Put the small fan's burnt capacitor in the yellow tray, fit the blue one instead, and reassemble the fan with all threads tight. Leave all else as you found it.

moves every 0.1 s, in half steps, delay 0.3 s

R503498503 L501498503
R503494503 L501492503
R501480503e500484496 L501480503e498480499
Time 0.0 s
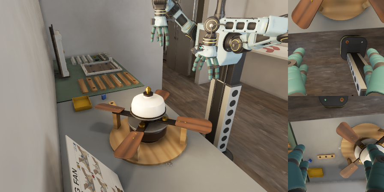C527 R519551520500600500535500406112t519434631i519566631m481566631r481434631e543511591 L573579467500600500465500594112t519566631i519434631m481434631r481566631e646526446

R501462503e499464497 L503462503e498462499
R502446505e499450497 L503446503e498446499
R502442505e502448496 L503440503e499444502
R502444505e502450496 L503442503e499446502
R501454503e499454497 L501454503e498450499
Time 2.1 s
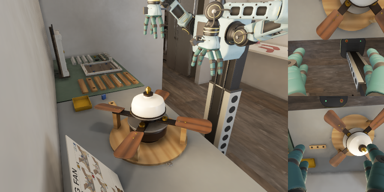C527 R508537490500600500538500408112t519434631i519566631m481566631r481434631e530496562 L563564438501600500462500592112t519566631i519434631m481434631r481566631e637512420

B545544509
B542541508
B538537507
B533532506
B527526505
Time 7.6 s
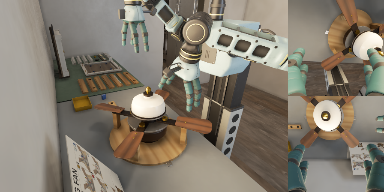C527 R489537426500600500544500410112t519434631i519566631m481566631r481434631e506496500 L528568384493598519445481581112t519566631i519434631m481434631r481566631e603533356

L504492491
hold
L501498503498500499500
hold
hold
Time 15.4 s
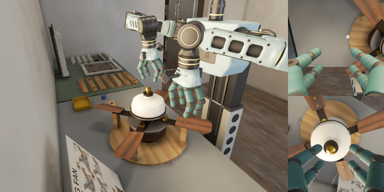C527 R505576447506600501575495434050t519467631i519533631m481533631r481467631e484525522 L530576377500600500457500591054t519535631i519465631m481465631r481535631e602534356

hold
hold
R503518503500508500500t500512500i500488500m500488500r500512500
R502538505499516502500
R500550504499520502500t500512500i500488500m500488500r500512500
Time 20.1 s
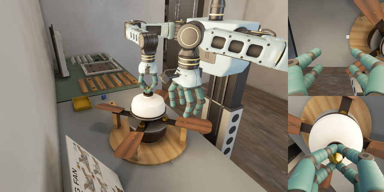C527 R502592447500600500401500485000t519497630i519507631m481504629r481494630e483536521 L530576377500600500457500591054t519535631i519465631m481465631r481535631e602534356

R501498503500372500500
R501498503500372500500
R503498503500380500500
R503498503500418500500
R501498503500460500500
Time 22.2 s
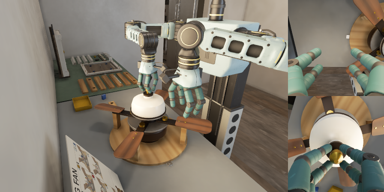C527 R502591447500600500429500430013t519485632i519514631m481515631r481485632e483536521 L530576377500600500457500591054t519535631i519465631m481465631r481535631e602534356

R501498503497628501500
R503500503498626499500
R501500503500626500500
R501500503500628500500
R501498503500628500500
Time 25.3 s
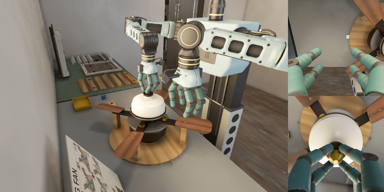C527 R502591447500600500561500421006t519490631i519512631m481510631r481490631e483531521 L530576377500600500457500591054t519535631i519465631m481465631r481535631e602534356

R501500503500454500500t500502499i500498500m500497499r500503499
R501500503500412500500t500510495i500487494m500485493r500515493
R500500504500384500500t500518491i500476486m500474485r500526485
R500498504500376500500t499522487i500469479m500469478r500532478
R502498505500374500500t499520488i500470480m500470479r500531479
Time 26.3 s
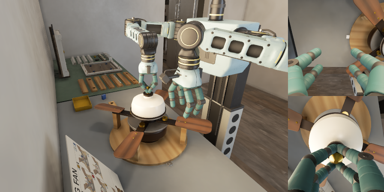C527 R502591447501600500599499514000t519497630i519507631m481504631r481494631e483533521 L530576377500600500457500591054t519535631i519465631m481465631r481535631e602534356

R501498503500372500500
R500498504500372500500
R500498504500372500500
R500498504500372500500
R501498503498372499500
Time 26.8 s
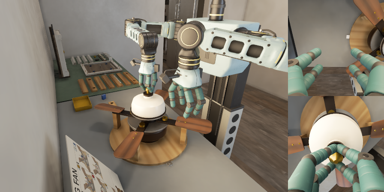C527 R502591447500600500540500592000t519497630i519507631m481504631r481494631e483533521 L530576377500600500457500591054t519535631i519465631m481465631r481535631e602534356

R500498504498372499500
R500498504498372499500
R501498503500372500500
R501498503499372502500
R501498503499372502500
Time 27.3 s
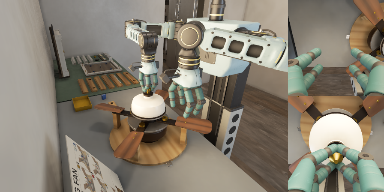C527 R502591447500600500443500582000t519497630i519507631m481504631r481494631e483535521 L530576377500600500457500591054t519535631i519465631m481465631r481535631e602534356

R500498504498372499500e501496498
R501498503500372500500
R501498503500372500500
R501496503500372500500
R501496503500372500500
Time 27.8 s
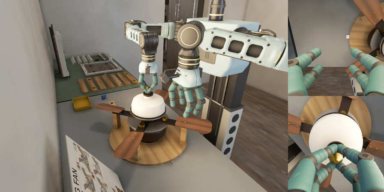C527 R502591447500600500400500495000t519497630i519507631m481504631r481494631e483536521 L530575377500600500457500591054t519535631i519465631m481465631r481535631e602534356

R501498503500372500500
R503498503500372500500
R503498503501380498500
R501498503501416498500
hold
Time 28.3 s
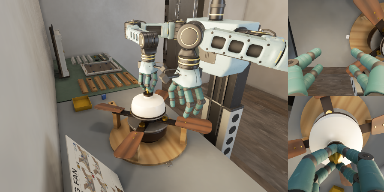C527 R502591447500600500451500413000t519497630i519507631m481504631r481494631e483536521 L530576377500600500457500591054t519535631i519465631m481465631r481535631e602534356

hold
Rt499514492i500477486m500478486r500523486
Rt499513493i500478488m500478487r500523487
Rm500479487r500522487
Rt499507495i500484491m500486491r500516491
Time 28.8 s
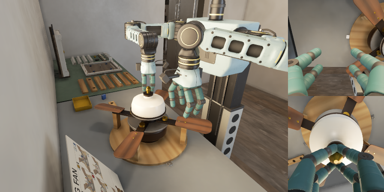C527 R502591447500600500506500400000t519497630i519507631m481504631r481494631e483537521 L530576377500600500457500591054t519535631i519465631m481465631r481535631e602534356

Rt499497499i500497497m500499497r500502497
Rt499490501i500506500m500509500r500493500
R503498503500506500500t500490501i500508500m500509500r500492500
R502498505499544502500t500492501i500507501m500508501r500492501
R500498504499588502500m500505501
R501498503500616500500r500498500
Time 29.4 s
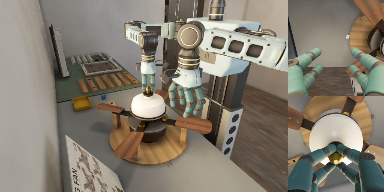C527 R502591447500600500505500400005t519489631i519510631m481510630r481490631e483537521 L530576377500600500457500591054t519535631i519465631m481465631r481535631e602534356

R501498503500626500500m500501500
R501500503500628500500e501490498
R501500503500628500500
R501500503500628500500
R501498503499628502500
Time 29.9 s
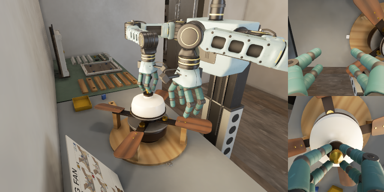C527 R502591447500600501429501429013t519485631i519514631m481515631r481486631e483536521 L530576377500600500457500591054t519535631i519465631m481465631r481535631e602534356

R500498504499628502500
R500498504499626502500
R501500503500626500500
R503500503500628500500
R503500503500628500500
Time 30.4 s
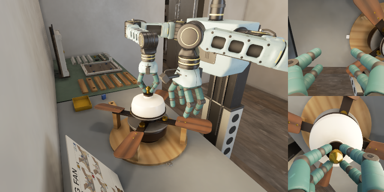C527 R502591447500600500403500523013t519485631i519514631m481515631r481486631e483535521 L530576377500600500457500591054t519535631i519465631m481465631r481535631e602534356

R501498503499628502500
R501498503499628502500
R501498503500628500500
R501500503500628500500e501494498
R501500503500628500500
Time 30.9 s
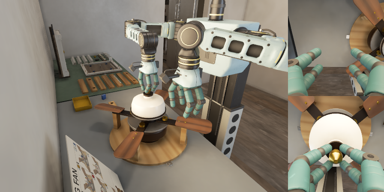C527 R502591447500600500459500591013t519485631i519514631m481515631r481486631e483535521 L530576377500600500457500591054t519535631i519465631m481465631r481535631e602534356

R503500503500628500500
R503498503500626500500
R501498503500626500500
R501498503500628500500
R501500503500628500500e502490496
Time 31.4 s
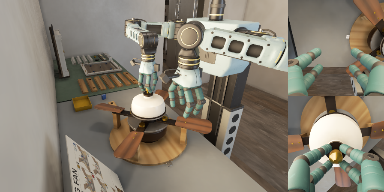C527 R503591447500600500564500577013t519485631i519514631m481515631r481486631e483533521 L530576377500600500457500591054t519535631i519465631m481465631r481535631e602534356

R501500503500628500500
R501500503500628500500
R501498503500628500500
R500498504500628500500
R500498504500620500500
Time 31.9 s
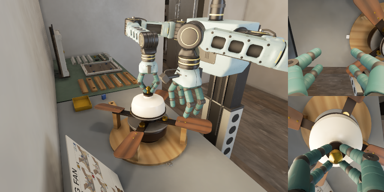C527 R502591447500600500600500497013t519485631i519514631m481515631r481486631e483532521 L530576377500600500457500591054t519535631i519465631m481465631r481535631e602534356

R501500503500582500500
R501500503500540500500
hold
hold
hold
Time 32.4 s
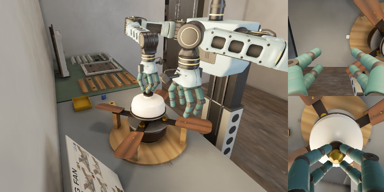C527 R502591447500600500563500422013t519485631i519514631m481515631r481486631e483531521 L530576377500600500457500591054t519535631i519465631m481465631r481535631e602534356

Rt500505500i500495500m500495500r500505500
hold
Ri500495500m500495500r500505500
Rt500505500i500495500m500495500r500505500
Rt500505500i500495500m500495500r500505500
R503498503500492500500t500505500i500495500m500495500r500505500
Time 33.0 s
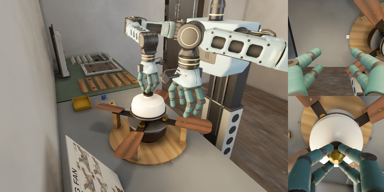C527 R502591447500600500561500421005t519490631i519510631m481511631r481490631e483531521 L530576377500600500457500591054t519535631i519465631m481465631r481535631e602534356

R503498503500454500500t500504498i500493497m500493497r500507497
R503500503498412499500t500512494i500481490m500481490r500519490
R503500503498384499500t500518490i500472483m500472483r500528483
R503498503500376500500t500520488i500469479m500470480r500531479
R502498505500372500500r500530480e500498500
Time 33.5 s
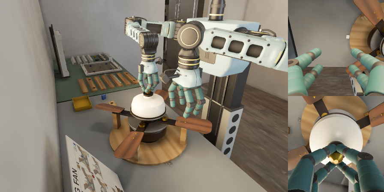C527 R502591447500600500579500439000t519494630i519506631m481506631r481494631e483532521 L530576377500600500457500591054t519535631i519465631m481465631r481535631e602534356

R502498505500372500500
R500498504499372502500
R500498504499372502500
R501498503500372500500
R501498503500372500500
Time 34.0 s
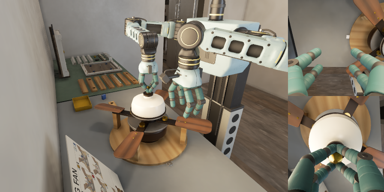C527 R503591447500600500594500534000t519496630i519506631m481504630r481495631e483532521 L530576377500600500457500590054t519535631i519465631m481465631r481535631e602534356

R501498503500372500500
R501498503498372499500
R501498503498372499500
R501498503498372499500
R503498503499372502500
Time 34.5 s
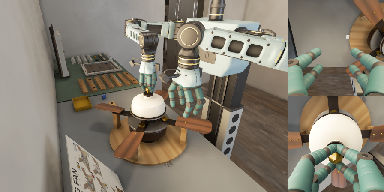C527 R502591447500600501520499598000t519496630i519506631m481504630r481495631e483534521 L530576377500600500458500591054t519535631i519465631m481465631r481535631e602534356

R503498503499372502500
R503498503500372500500
R503498503500372500500e500498500
R503498503500372500500
R503498503498372499500
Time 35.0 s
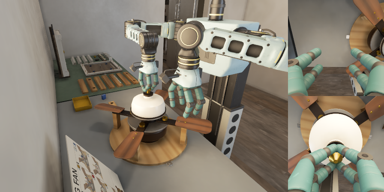C527 R502591447500600500428500569000t519496630i519506631m481504630r481495631e483535521 L530576377500600500457500591054t519535631i519465631m481465631r481535631e602534356

R503498503498372499500t499518490
R503498503500372500500
R503498503500372500500
R503498503500372500500
R503498503500372500500
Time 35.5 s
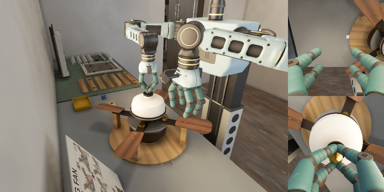C527 R502591447500600500401500485000t519496630i519506631m481505630r481495631e483535521 L530576377500600500457500591054t519535631i519465631m481465631r481535631e603533356

R503498503500372500500
R503498503500372500500
R503498503500380500500
R503498503500418500500
R503498503500460500500
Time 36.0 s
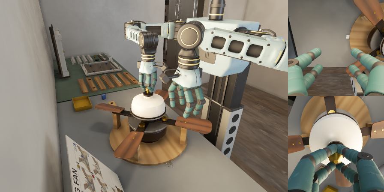C527 R502591447500600500461500408000t519496630i519506631m481505630r481495631e483536521 L530576377500600500457500591054t519535631i519465631m481465631r481535631e603533356

hold
hold
hold
R502498505500500500500i500470480m500472481
Rt499512494i500478487m500480488r500521487
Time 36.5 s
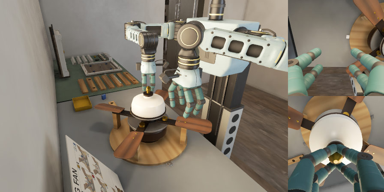C527 R502591447500600500507500400000t519496630i519506631m481505630r481495631e483537521 L530576377500600500457500591054t519535631i519465631m481465631r481535631e603533356

Rt500499499i500495496m500496497r500505496
R502498505500508500500t500491501i500507500m500508500r500492500
R502498505500546500500t500490501i500508500m500509500r500491500
R503498503500590500500i500508501m500508501r500492501e501490498
R502498501500618500500i500506501m500507501
R502498501500626500500i500502500m500503500
R501500503500628500500m500501500
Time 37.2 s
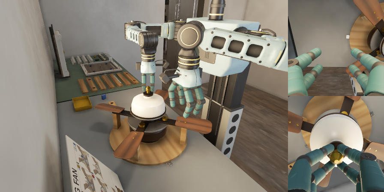C527 R502591447500600500491500400008t519488631i519511631m481511630r481488630e483537521 L530575377500600500457500591054t519535631i519465631m481465631r481535631e602533356

R500500504500628500500
R500500504499628502500
R500498504499628502500
R501498503500628500500
R501498503500628500500
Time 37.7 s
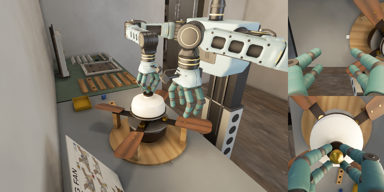C527 R503591447500600500407500463013t519486631i519515631m481515631r481485631e483535521 L530576377500600500457500591054t519535631i519465631m481465631r481535631e602534356

R501500503500628500500
R501500503500628500500
R501500503500628500500e501492498
R501498503500626500500
R503498503500626500500
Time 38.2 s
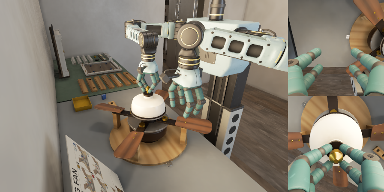C527 R502591447500600500414500551013t519486631i519514631m481515631r481485631e483535521 L530576377500600500457500591054t519535631i519465631m481465631r481535631e602534356

R503498503500628500500
R501500503500628500500
R501500503500628500500
R501500503500628500500
R501498503500628500500
